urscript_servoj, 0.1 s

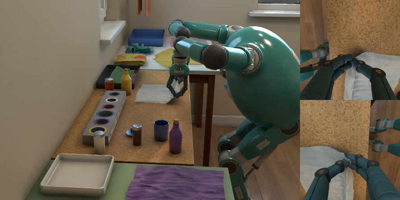R joints 125 35 -70 112 96 -94 -79, 384 48 47, 4 0 -100, -100 -7 -4, 0, tips 0 -10 144, 12 2 146, -12 3 145. L joints 120 98 -76 139 -77 84 72, 375 258 46, 5 0 -100, 100 7 5, 0, tips 0 11 144, 12 -1 145, -12 -2 146. Torso joints 317. Base. Camera 259 1877 663, 14 -92 -37, -99 -15 0
servoj([2.1771, 0.6103, -1.2232, 1.9527, 1.6700, -1.6441, -1.3831]) # right
rq_move(255) # right
set_thumb([0.000, -0.010, 0.144]) # right
set_index([0.012, 0.002, 0.146]) # right
set_middle([-0.012, 0.003, 0.145]) # right
servoj([2.0901, 1.7183, -1.3324, 2.4329, -1.3507, 1.4656, 1.2629]) # left
rq_move(255) # left
set_thumb([0.000, 0.011, 0.144]) # left
set_index([0.012, -0.001, 0.145]) # left
set_middle([-0.012, -0.002, 0.146]) # left
set_torso([0.317])
set_base([0.000, 0.000, 0.0000])

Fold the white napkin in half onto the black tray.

servoj([2.1961, 0.6172, -1.2098, 1.9490, 1.6788, -1.6582, -1.3873]) # right
set_thumb([0.000, 0.001, 0.140]) # right
set_index([0.012, -0.006, 0.142]) # right
set_middle([-0.012, -0.004, 0.142]) # right
servoj([2.1087, 1.7225, -1.3115, 2.4188, -1.3269, 1.4847, 1.2521]) # left
set_thumb([0.000, 0.000, 0.139]) # left
set_index([0.012, 0.006, 0.142]) # left
set_middle([-0.012, 0.007, 0.142]) # left
set_base([0.000, 0.000, 0.0001])
